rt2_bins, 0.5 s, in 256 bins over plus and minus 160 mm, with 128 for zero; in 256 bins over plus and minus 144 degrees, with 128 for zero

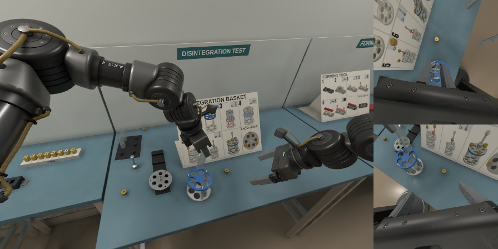R 494 -211 146, 28 55 -79, 89 -46 0, 110. L 522 -24 189, 17 -37 -91, -90 -43 0, 24. Base. Camera 137 7 585, 80 7 -59, 9 -100 0

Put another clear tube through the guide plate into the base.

0 128 128 128 128 128 128 0 126 125 118 128 128 128 255 128 128 128
